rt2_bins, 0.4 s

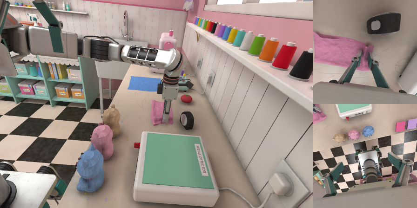R 418 -6 1176, 0 0 -100, 0 -100 0, 144. L 724 281 860, 1 0 -100, 2 -100 0, 21. Camera 656 -328 1296, 3 85 -52, 100 3 9

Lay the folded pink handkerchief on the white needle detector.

0 128 128 128 128 128 128 0 128 128 136 127 128 127 244
